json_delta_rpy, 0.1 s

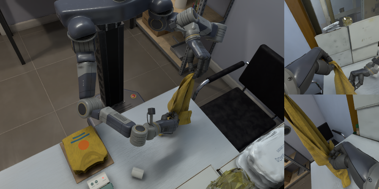R 508 16 175, -62 62 -47, 71 71 0, 0, tips 18 49 120, 23 59 126, 4 55 124, -12 53 122, -28 55 109. L 499 83 412, 39 -38 -84, -92 -8 -39, 0, tips 15 -46 122, 17 -58 125, 4 -54 123, -12 -51 122, -27 -53 109. Base. Camera 875 -441 1070, -48 36 -80, 52 85 7

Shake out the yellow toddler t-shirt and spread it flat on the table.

{"right": {"position": {"x": -0.2, "y": -5.0, "z": 2.8}, "rotation": {"roll": -0.3, "pitch": -0.5, "yaw": -0.9}}, "left": {"position": {"x": 0.1, "y": 1.2, "z": 0.6}}}
